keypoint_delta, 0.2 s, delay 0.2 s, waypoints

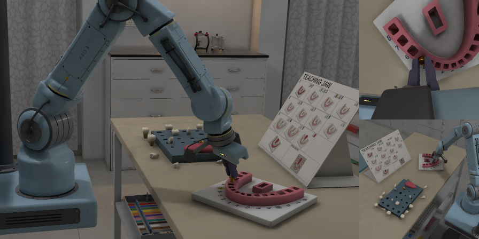R 145 425 1259, 30 94 17, 47 1 -88, 11. Base. Camera 494, 1 23 97, 100 -3 0

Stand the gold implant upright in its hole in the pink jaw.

R500503501502500494497500502 B500499500
